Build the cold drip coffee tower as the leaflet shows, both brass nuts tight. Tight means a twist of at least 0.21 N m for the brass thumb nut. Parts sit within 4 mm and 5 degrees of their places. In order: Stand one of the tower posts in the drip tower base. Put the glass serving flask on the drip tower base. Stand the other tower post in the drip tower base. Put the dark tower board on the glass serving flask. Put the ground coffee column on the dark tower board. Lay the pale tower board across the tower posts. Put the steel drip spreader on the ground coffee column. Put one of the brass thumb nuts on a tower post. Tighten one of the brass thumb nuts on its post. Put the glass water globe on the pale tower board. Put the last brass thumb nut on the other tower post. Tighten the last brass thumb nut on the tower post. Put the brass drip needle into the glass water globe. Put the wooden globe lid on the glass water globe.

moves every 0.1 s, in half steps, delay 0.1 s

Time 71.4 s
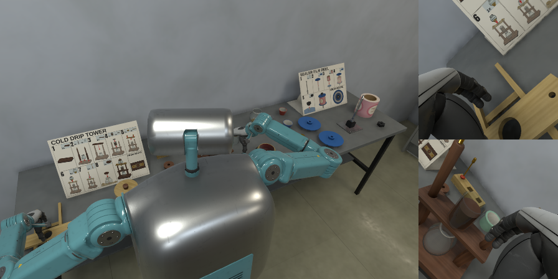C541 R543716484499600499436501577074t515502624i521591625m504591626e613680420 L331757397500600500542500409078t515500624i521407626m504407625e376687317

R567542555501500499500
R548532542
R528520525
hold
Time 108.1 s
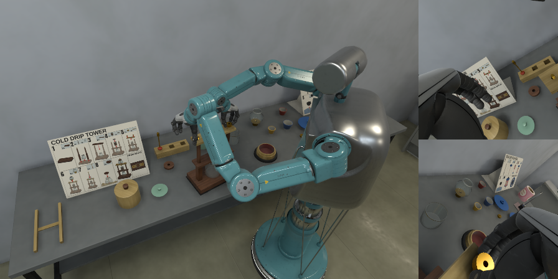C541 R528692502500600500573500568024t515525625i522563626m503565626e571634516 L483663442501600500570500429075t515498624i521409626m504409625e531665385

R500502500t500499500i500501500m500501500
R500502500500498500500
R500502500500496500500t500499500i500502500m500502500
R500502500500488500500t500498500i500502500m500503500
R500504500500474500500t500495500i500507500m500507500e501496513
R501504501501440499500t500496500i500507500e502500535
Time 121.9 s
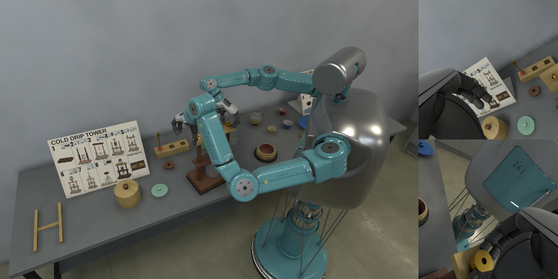C541 R528693501500600500592500460027t515526624i521568625m504567625e570646527 L483663442501600500570500429075t515498624i521409626m504409625e531666385

Rt500499500i500501500m500495500
Rt500501500i500499500m500499500
R500500500500504500500t501508498i499495499m500499499
R500500500500516500500t501514496i499492498m501498498
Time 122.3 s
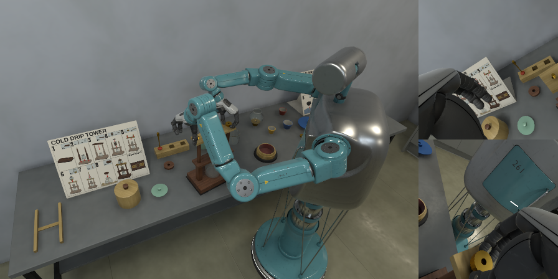C541 R528693501500600500591500458025t515526625i521566625m504564625e570646528 L483663442501600500570500429075t515498624i521409626m504409625e531666385

R500500500500532500500t501512497
R499500501499564501500t502512497i500492498m500496499
R499500501499594501500e535492610
R500500503497610500500t502513497m500495499
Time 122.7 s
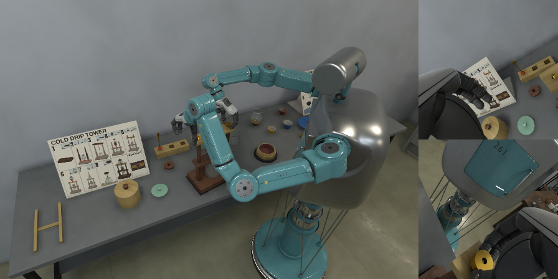C541 R528693501499600501566501425023t514527624i522566625m504564625e574645542 L483663442501600500570500429075t515498624i521409626m504409625e531666385

R501498501499616499500t502515496i499491497m500495498e562480617
R500498500497616500500t503516496i499490497
R500500500497614500500t503517496i499489497m500494498e567462583
R500498500499610501500t503517495
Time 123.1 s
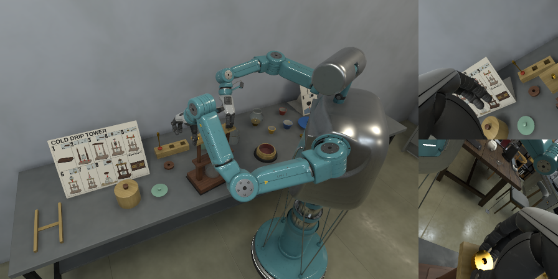C541 R528693502500600501490501401022t514528624i521566625m504563625e587640563 L483663442501600500570500429075t515498624i521409626m504409625e531666385

R500498500499604501500m501495498e555422532
R501498499496590501500
R501498499497578500500e525404474
R500500497500570500500e517384438
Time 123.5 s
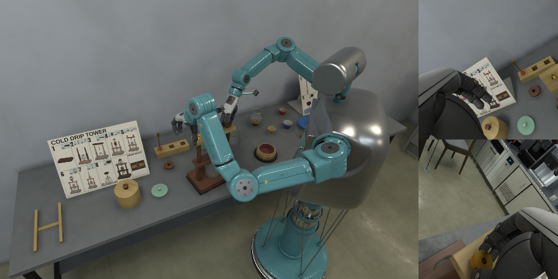C541 R528693501500600500435500424022t515528624i521566625m504564625e594628566 L483663442501600500570500429075t515498624i521409626m504409625e531666385

R500498500500558500500
R501498501500532500500
hold
R499498501500502500500
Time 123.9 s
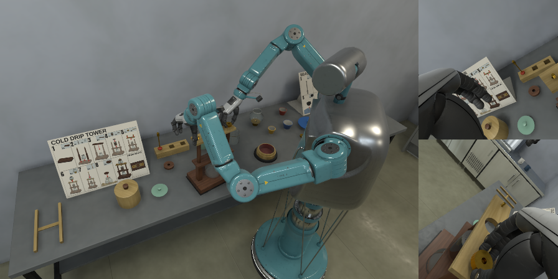C541 R528693501500600500414500448022t515528624i521566625m504564625e597609555 L483663441501600500570500429075t515498624i521409626m504409625e531666385

hold
hold
hold
hold
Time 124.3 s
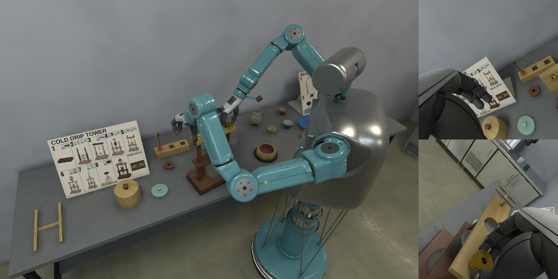C541 R528693501500600500414500449022t515528624i521566625m504564625e597609554 L483663442501600500570500429075t515498624i521409626m504409625e531666385

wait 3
Rt502510498i500493498m500497499
Rt500502500i500499500m500499500
R500498500500498500500t500499500i500501500m500501500e501510513
R500498500500496500500t500499500i500502500m500502500e500518520
R501498501499488501500t500499500i500502500m500502500
R501500501500476500500t500498500i500503500m500503500
